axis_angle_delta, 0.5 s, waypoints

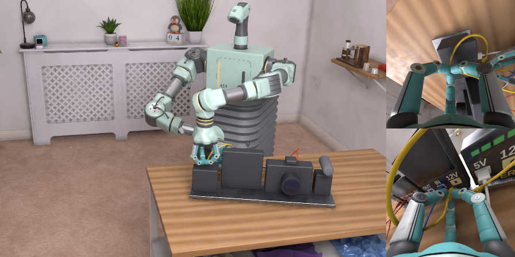R 510 156 56, 76 63 -17, 17 -44 -88, 8, tips 0 -13 146, 9 5 145, -10 6 146. L 647 108 123, 0 0 -100, -81 -58 0, 0, tips 0 8 133, 6 -4 133, -7 -4 133. Base. Camera 2039 725 854, -84 -40 -36, -44 90 2

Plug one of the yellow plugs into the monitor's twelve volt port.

right position: 0.0 -0.1 0.1; gripper: 0.0; thumb: -0.1 1.5 -0.8; index: -1.7 -0.9 -1.1; middle: 1.8 -1.1 -1.2
left position: 0.0 -0.2 0.1; rotation: 0.22 -0.82 -0.53 0.1; gripper: 1.2; thumb: 0.0 -1.6 -1.4; index: -2.1 1.3 -2.1; middle: 2.1 1.2 -2.1
base: 0.0 0.0 0.0
